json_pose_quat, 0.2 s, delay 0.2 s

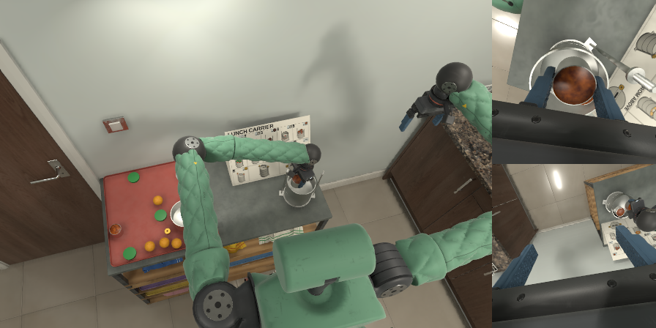R 473 -511 694, 0 0 -100, 0 100 0, 110. L 602 -216 182, -3 11 -99, 98 22 0, 52. Base. Camera -71 227 1611, 49 -14 -86, -23 -97 3
{"right": {"position": [0.473, -0.511, 0.694], "rotation": [0.001, 0.000, 1.000, 0.001], "gripper": 0.110}, "left": {"position": [0.602, -0.216, 0.182], "rotation": [0.047, -0.625, -0.778, -0.036], "gripper": 0.052}, "base": [0.000, 0.000, 0.000]}

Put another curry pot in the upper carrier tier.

{"right": {"position": [0.473, -0.510, 0.694]}, "left": {"position": [0.602, -0.216, 0.170], "rotation": [0.046, -0.625, -0.778, -0.036], "gripper": 0.049}}
